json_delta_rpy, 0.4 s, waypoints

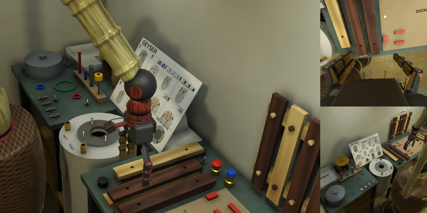R 399 -327 171, 0 0 -100, 0 -100 0, 124. Base. Camera 5 -1181 986, 40 74 -54, 90 -43 7

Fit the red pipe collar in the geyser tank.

{"arm": {"position": {"x": 3.5, "y": 100.8, "z": -4.3}, "rotation": {"roll": 0.1, "pitch": -0.1, "yaw": 0.0}, "grip": 0.51}, "base": {"forward": -0.8, "left": 0.5, "turn_left": 0.0}}
